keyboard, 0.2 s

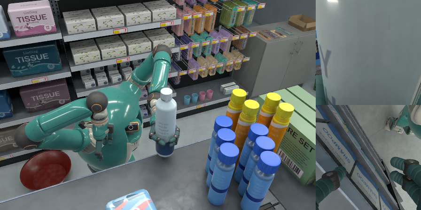R -203 780 672, -2 100 -2, 13 2 99, 64, tips 0 -41 145, 12 40 146, -12 40 146. L 40 682 621, 19 2 -98, -98 -3 -19, 12, tips 0 18 142, 12 -10 143, -12 -12 144. Camera 2078, 0 64 77, 100 -1 0

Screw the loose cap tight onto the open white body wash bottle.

L> d17 f1 s44 q2 x12
